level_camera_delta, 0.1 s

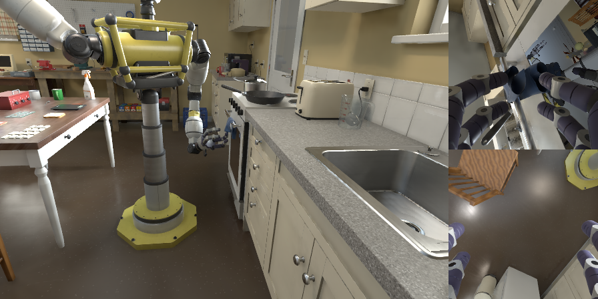R -867 -92 757, 0 100 0, 79 0 61, 202, tips 29 -117 235, 29 116 235, -29 116 235, -29 -116 235. L 1 599 1748, 67 -54 -50, 74 51 45, 53, tips 29 40 234, 29 -39 234, -29 -40 234, -29 40 234. Camera 1246, 1 38 93, 100 -3 0

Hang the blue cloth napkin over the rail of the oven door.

R500500500t500500500i500500500m500500500r500500500 L474522521507504508500t500500500i500500500m500500500r500500500
